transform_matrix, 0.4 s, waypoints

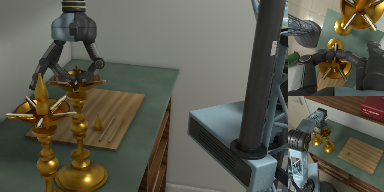R 240 546 346, -22 8 -97, 34 94 1, 0, tips 0 -13 158, 30 101 174, 0 8 160, -30 101 173. Base. Camera -689 796 756, 81 -39 -43, -42 -91 3
matrix: -0.916 0.335 -0.222 0.240 0.325 0.942 0.085 0.546 0.238 0.005 -0.971 0.346; gripper: 0.000; thumb: 0.000 -0.013 0.158; index: 0.030 0.101 0.174; middle: 0.000 0.008 0.160; ring: -0.030 0.101 0.173
base: 0.000 0.000 0.000

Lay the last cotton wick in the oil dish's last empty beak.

matrix: -0.912 0.342 -0.224 0.240 0.330 0.939 0.093 0.547 0.242 0.011 -0.970 0.337; thumb: 0.000 -0.010 0.156; middle: 0.000 0.004 0.158
base: 0.000 0.000 0.001
